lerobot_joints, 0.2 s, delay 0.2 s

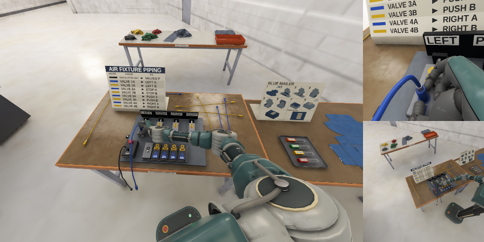R joints 43 24 -73 77 -2 -35 126, 649 37 909, 32 67 -67, 90 -43 -1, 9, tips 22 29 106, 19 63 107, 6 43 66, -10 40 60, -20 37 57. Torso joints 845. Base. Head -23 50. Camera 124 -32 1561, 59 -25 -77, -39 -92 0
{"j1.pos": 43.4, "j2.pos": 24.2, "j3.pos": -73.2, "j4.pos": 77.0, "j5.pos": -1.7, "j6.pos": -34.9, "j7.pos": 126.2, "grip.pos": 9, "thumb_x.pos": 21.6, "thumb_y.pos": 29.1, "thumb_z.pos": 105.5, "index_x.pos": 18.8, "index_y.pos": 63.2, "index_z.pos": 107.0, "middle_x.pos": 5.9, "middle_y.pos": 43.2, "middle_z.pos": 66.4, "ring_x.pos": -9.7, "ring_y.pos": 40.2, "ring_z.pos": 59.7, "little_x.pos": -20.3, "little_y.pos": 36.9, "little_z.pos": 56.7, "t1.pos": 844.5, "forward.pos": 0.0, "left.pos": 0.0, "turn_left.pos": 0.0, "pan.pos": -22.8, "tilt.pos": 50.4}

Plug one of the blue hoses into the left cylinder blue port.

{"j1.pos": 44.8, "j2.pos": 33.3, "j3.pos": -74.1, "j4.pos": 88.8, "j5.pos": 2.9, "j6.pos": -39.1, "j7.pos": 125.6, "grip.pos": 17, "thumb_x.pos": 17.6, "thumb_y.pos": 26.2, "thumb_z.pos": 105.8, "index_x.pos": 16.4, "index_y.pos": 70.6, "index_z.pos": 107.3, "middle_x.pos": 6.0, "middle_y.pos": 44.1, "middle_z.pos": 74.7, "ring_x.pos": -9.6, "ring_y.pos": 40.2, "ring_z.pos": 65.0, "little_x.pos": -20.4, "little_y.pos": 38.3, "little_z.pos": 58.3, "t1.pos": 845.5, "forward.pos": 0.0, "left.pos": 0.0, "turn_left.pos": 0.0, "pan.pos": -22.7, "tilt.pos": 50.3}
